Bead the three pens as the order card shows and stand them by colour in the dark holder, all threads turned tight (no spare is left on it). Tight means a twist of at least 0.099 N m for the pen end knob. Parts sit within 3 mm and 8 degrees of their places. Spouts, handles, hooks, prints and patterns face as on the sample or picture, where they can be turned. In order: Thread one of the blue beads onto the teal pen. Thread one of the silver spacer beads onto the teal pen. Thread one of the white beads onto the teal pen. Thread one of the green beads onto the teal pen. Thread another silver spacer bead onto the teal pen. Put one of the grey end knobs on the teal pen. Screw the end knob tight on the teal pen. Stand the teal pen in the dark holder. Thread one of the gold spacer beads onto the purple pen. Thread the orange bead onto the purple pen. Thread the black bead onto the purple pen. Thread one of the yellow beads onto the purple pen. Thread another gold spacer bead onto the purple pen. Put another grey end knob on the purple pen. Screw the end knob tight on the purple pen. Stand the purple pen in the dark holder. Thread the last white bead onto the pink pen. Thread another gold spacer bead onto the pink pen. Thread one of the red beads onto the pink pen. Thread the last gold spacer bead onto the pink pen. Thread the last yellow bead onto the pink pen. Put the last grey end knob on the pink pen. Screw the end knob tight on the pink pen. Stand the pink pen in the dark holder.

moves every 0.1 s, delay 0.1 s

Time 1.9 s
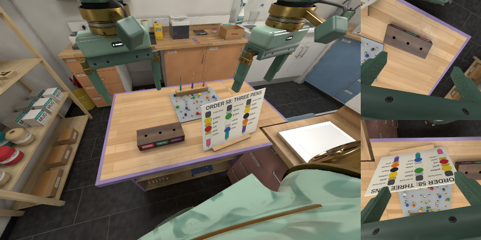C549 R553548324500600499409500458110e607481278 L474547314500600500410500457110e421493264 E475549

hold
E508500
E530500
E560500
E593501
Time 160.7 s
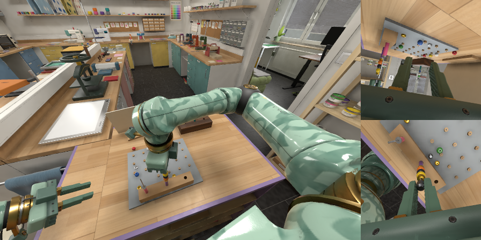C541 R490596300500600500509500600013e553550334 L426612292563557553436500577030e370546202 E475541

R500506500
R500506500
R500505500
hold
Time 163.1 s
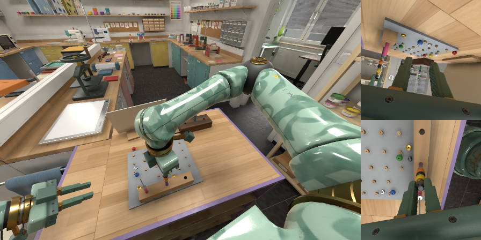C541 R490600301500600500557500418013e553531333 L426612292563557553436500577030e370546202 E475541

R500473500
R500465501500499500500
R503466505500493500500
R505474511500485500500
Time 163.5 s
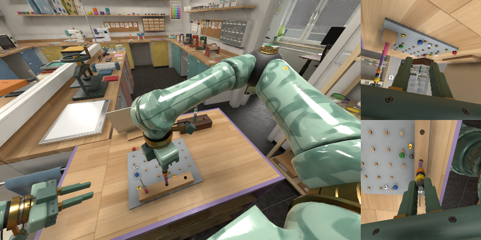C541 R490589301500600500558500418013e554523332 L426612292563557553436500577030e370546202 E475541

R508486518500477500500
R510496522500472499500
R510500525501469500500
R510501525501468500500
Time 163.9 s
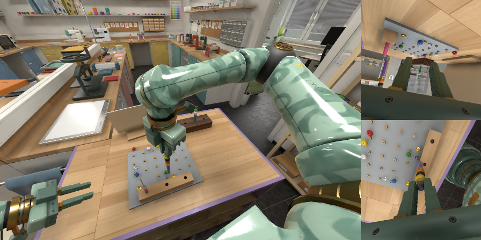C541 R493582308500600499580500441013e561523332 L426612292563557553436500577030e370546202 E475541

R511500524501468500500
R511500524500468500500 L501499501
R511500525500468500500 L508498506
R510500525501468500500 L516497513
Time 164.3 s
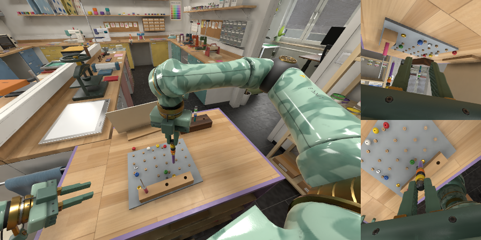C541 R497582319500600499599500484013e568531333 L426612292563557553436500577030e370546203 E475541

R510500525501468500500 L527496523500499500500
R511500524501468500500e509516499 L535495531500498500500
R511500524501468500500e509517499 L540493535
R511500524501469500500e507515499 L541493535500498500500
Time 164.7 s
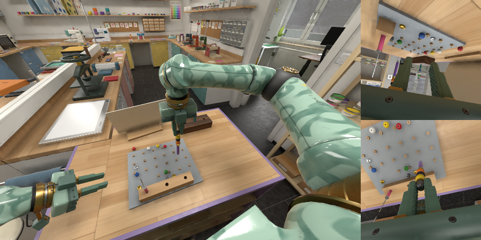C541 R501582329500600500595500532013e573537333 L437611301562557554435500576030e371543218 E475541

R510500524500469500500 L540493535
R509500524500468500500 L540493535500498500500
R506501523501468500500 L541493535500498500500
R503502522501468500500 L541493535500498501500
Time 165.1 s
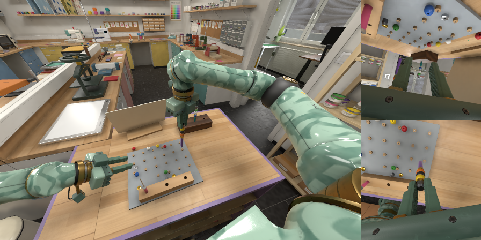C541 R505582340500600499570500572013e575543332 L454608317561557555433500574030e381532245 E475541

R498502521500468500500 L540493535
R493503521500468500500 L540493535500498500500
R489504520501469500500 L540493536
R488505517501471500500 L541493536500498500500
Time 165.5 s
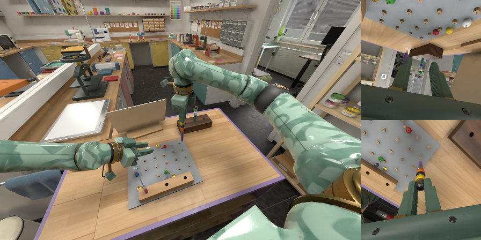C541 R504583350500600499528501596013e572549332 L472605332559558556431500573030e399526264 E475541

R490504513501477501500 L540494535500498500500
R492503509500484501500 L537496533
R495503504500492500500 L528501525
R498503501 L517506516501499500500
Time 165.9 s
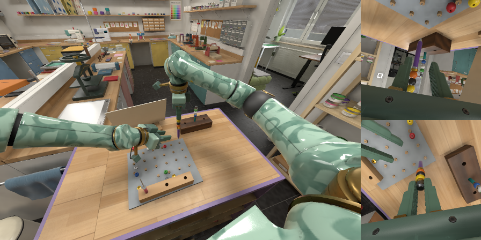C541 R500585356500600499494501600013e565554333 L489603347558558557430500571030e417526275 E475541

L508505507
hold
hold
hold
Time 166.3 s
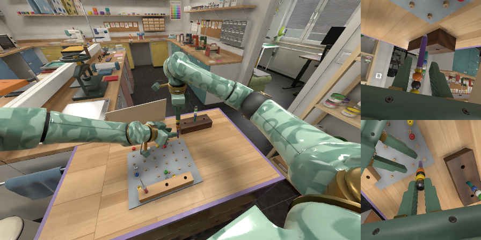C541 R499586357500600500492500600013e564554333 L494604352558557558429499571030e423529278 E475541

hold
hold
L504504505
L509509510
L512511512
